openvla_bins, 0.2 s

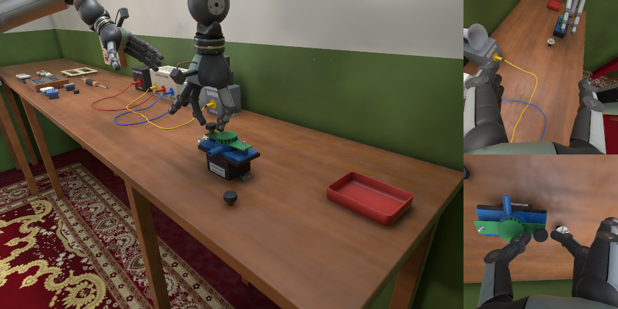R -46 -73 674, -2 87 50, -80 -31 52, 33, tips 0 -26 145, 23 98 133, 0 24 146, -23 103 129. L -276 -267 899, 66 72 -20, -56 31 -77, 126, tips 0 76 145, 23 -74 147, 0 -74 147, -23 -74 147. Base. Camera 335, -5 -90 -44

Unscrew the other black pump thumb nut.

128 128 128 132 198 164 66 128 128 128 128 128 128 128 128 128 128 128 128 128 128 128 128 128 128 255 128 128 128 128 128 128 128 128 128 128 128 128 128 128 128
